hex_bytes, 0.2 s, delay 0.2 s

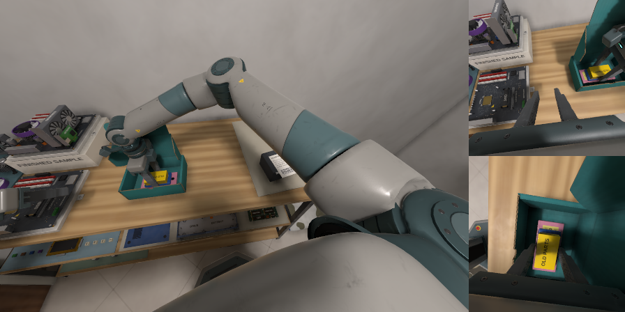R -325 566 350, 0 100 1, -15 0 99, 61. L -544 438 215, -9 82 57, 99 0 15, 40. Base. Head -24 50. Camera 607, 0 77 64, 100 0 0

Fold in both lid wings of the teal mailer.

7A57E55DA80180E801CD9800800800800800800B03800800800800800
